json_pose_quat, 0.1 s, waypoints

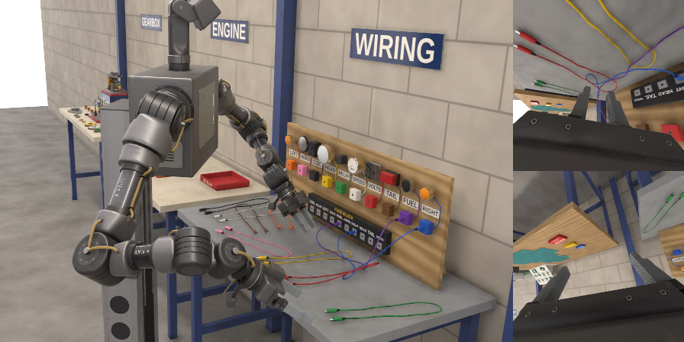R 448 -474 233, 80 22 -57, -27 96 0, 110. L 441 254 139, 61 -28 -74, 55 82 14, 30. Base. Camera 479 -1631 865, -12 96 -27, 99 13 3
{"right": {"position": [0.448, -0.474, 0.233], "rotation": [0.462, -0.119, 0.877, 0.061], "gripper": 0.110}, "left": {"position": [0.441, 0.254, 0.139], "rotation": [0.356, 0.298, 0.885, -0.039], "gripper": 0.030}, "base": [0.000, 0.000, 0.000]}

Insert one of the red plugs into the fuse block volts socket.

{"right": {"position": [0.447, -0.474, 0.233], "rotation": [0.464, -0.116, 0.876, 0.066]}, "left": {"position": [0.437, 0.223, 0.131], "rotation": [0.349, 0.409, 0.839, -0.083]}}
